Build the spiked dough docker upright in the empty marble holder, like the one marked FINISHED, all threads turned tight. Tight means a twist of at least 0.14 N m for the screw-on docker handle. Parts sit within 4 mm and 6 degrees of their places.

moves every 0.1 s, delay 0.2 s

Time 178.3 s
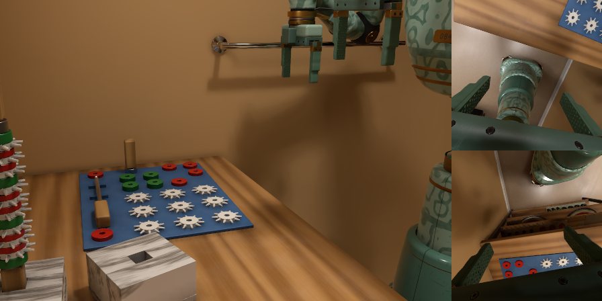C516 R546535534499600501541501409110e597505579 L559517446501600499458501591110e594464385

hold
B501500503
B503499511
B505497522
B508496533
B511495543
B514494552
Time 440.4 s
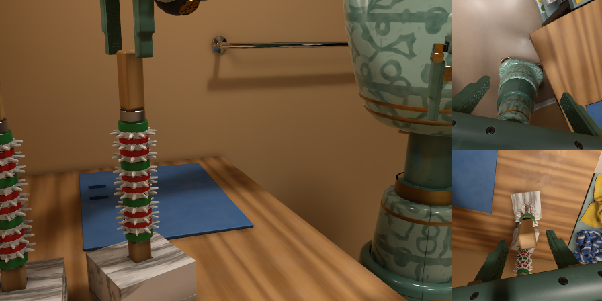C516 R468510398500600500568500426060e478487462 L582530389501600500405501530110e646453370

R502497503498500502500
R505494506497500504500
R510489510495500506500
R514485513492500508500
R517483516491500509500
R518481518491500510500
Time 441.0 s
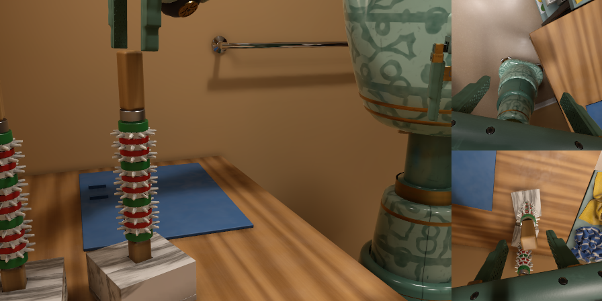C516 R470508400494600495568501426060e478488466 L582530389501600500405501530110e646453370

R518480518490500510500
R519481517490500510500
R518482517491500510500
R515483515492500509500
R511487511494500506500
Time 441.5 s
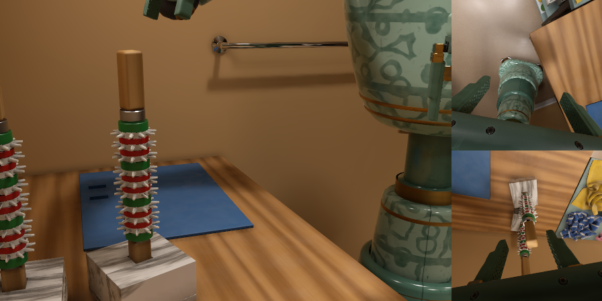C516 R481497410473593475568500427060e476488480 L582530389501600500405501530110e646453370

R506492507496500503500
R502497503498500501500
R501499501
hold
hold
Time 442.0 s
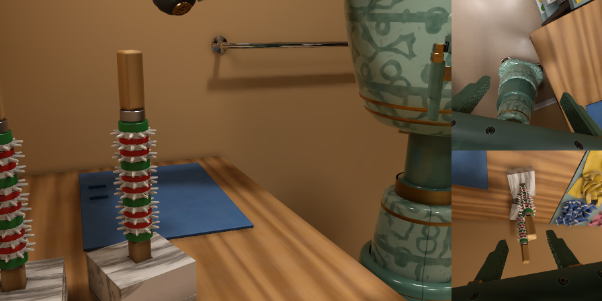C516 R485492414465588467568500427060e475486483 L582530389501600500405501530110e646453370

hold
hold
hold
hold
hold
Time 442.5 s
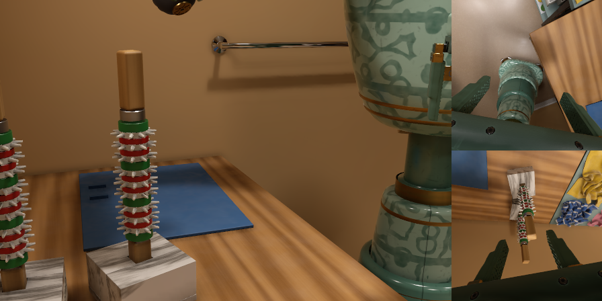C516 R485492414465588467568500427060e475486483 L582530389501600500405501530110e646453370

hold
hold
hold
hold
hold
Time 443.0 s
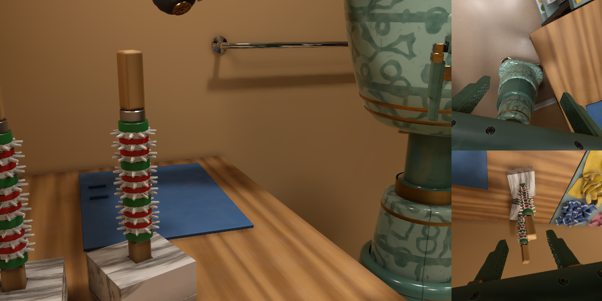C516 R485492414465588468568500427060e475486483 L582530389501600500405501530110e646453370

done
